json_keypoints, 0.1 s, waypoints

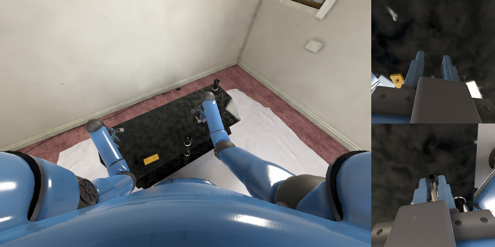R 601 -129 558, 0 0 -100, -87 -49 0, 19. L 410 450 563, 0 0 -100, 100 9 0, 32. Base. Head 0 59. Camera 100 -1 1318, 52 0 -85, 0 -100 0
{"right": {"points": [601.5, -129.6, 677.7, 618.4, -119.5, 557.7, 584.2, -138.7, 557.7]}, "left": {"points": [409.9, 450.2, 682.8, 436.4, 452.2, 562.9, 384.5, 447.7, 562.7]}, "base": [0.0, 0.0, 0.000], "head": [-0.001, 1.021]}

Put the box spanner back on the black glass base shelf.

{"right": {"points": [600.5, -128.7, 678.6, 609.4, -123.1, 558.6, 591.7, -133.0, 558.5]}, "left": {"points": [409.5, 449.9, 682.7, 436.0, 451.9, 562.8, 384.1, 447.4, 562.6]}, "base": [5.7, -6.2, 0.023], "head": [0.016, 1.022]}
